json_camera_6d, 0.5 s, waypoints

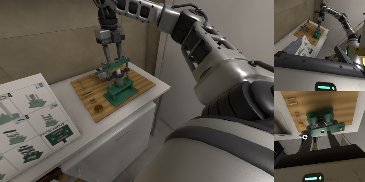R -106 -156 468, 0 73 68, 70 -48 52, 52. L -371 -74 -57, 45 -15 88, 86 35 -38, 110. Base. Head -42 43. Camera 465, 0 -73 -68
{"right": {"position": [-0.106, -0.156, 0.468], "rotation": [-0.713, -0.475, 0.516, 0.701, -0.484, 0.523], "gripper": 0.052}, "left": {"position": [-0.371, -0.074, -0.057], "rotation": [0.252, -0.926, -0.282, 0.858, 0.349, -0.378], "gripper": 0.110}, "base": [0.000, 0.000, 0.000], "head": [-0.732, 0.750]}

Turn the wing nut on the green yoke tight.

{"right": {"position": [-0.129, -0.137, 0.447], "rotation": [-0.715, -0.471, 0.516, 0.699, -0.487, 0.524], "gripper": 0.052}, "left": {"position": [-0.371, -0.074, -0.057], "rotation": [0.253, -0.926, -0.282, 0.858, 0.349, -0.377], "gripper": 0.110}, "base": [0.000, 0.000, 0.000], "head": [-0.732, 0.749]}
